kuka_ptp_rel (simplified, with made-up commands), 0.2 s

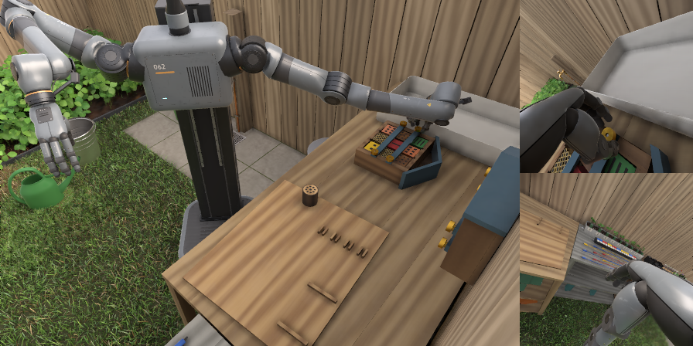R joints 51 126 -34 143 108 -46 28, 451 -260 353, 0 1 -100, 94 34 1, 96, tips 17 -13 122, 29 106 123, 6 107 125, -18 107 121. L joints 9 61 48 30 -3 -108 121, 91 821 100, 1 1 -100, 97 22 1, 33, tips 17 -22 123, 26 -71 125, 6 -71 124, -13 -40 66. Torso joints 662. Base. Camera 1196 233 946, -73 -1 -68, 3 100 -5

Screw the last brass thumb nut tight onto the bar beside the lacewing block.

L: PTP_REL {A1 -0.05, A2 -0.60, A3 0.25, A4 1.16, A5 -0.33, A6 -0.69, A7 0.19}
L: GRIP(24.3)
L: SET_thumb({thumb_x -0.1, thumb_y -4.5, thumb_z 0.3})
L: SET_index({index_x -0.8, index_y 6.2, index_z 0.0})
L: SET_middle({middle_x 0.0, middle_y 4.1, middle_z 1.0})
